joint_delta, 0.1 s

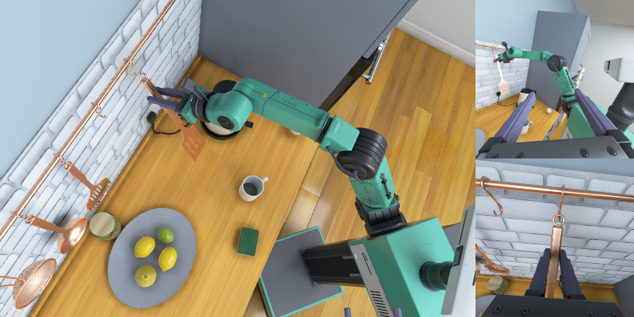R joints 157 22 137 68 6 21 -7, 557 -623 1435, 61 -61 -50, -70 -71 0, 18. L joints 66 32 -24 105 -46 73 -9, 284 -9 1542, -32 -95 -7, -90 27 35, 80. Torso joints 945. Camera 612 -203 2244, -23 -24 -94, -94 32 15

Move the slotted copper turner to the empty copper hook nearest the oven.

R494511500487502501494482 L499501502501501501500500
